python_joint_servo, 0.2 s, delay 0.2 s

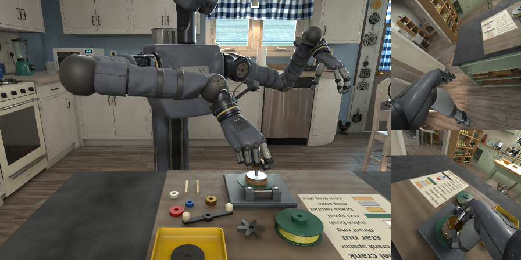R joints 93 41 -99 114 52 -66 98, 553 -81 76, 4 29 -96, 99 -15 -1, 20, tips 17 22 107, 17 70 108, 6 45 63, -10 43 56, -22 42 51. L joints -12 73 51 127 82 -98 24, 378 425 212, 0 0 -100, -100 0 0, 96, tips 15 12 123, 21 -106 124, 4 -106 125, -13 -107 122, -28 -104 102. Torso joints 584. Base. Camera 989 -514 344, -83 49 -28, 51 86 0
right.servo_j([1.628, 0.712, -1.721, 1.995, 0.905, -1.152, 1.715])
right.gripper.move(0.020)
right.move_thumb(0.017, 0.022, 0.107)
right.move_index(0.017, 0.070, 0.108)
right.move_middle(0.006, 0.045, 0.063)
right.move_ring(-0.010, 0.043, 0.056)
right.move_little(-0.022, 0.042, 0.051)
left.servo_j([-0.205, 1.273, 0.898, 2.221, 1.431, -1.708, 0.412])
left.gripper.move(0.096)
left.move_thumb(0.015, 0.012, 0.123)
left.move_index(0.021, -0.106, 0.124)
left.move_middle(0.004, -0.106, 0.125)
left.move_ring(-0.013, -0.107, 0.122)
left.move_little(-0.028, -0.104, 0.102)
torso.move(0.584)
base.move(0.000, 0.000, 0.000)

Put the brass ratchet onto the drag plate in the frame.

right.servo_j([1.585, 0.707, -1.749, 1.987, 0.839, -1.124, 1.746])
right.gripper.move(0.005)
right.move_thumb(0.017, 0.027, 0.105)
right.move_index(0.018, 0.065, 0.106)
left.servo_j([-0.204, 1.275, 0.899, 2.220, 1.432, -1.709, 0.412])
torso.move(0.582)
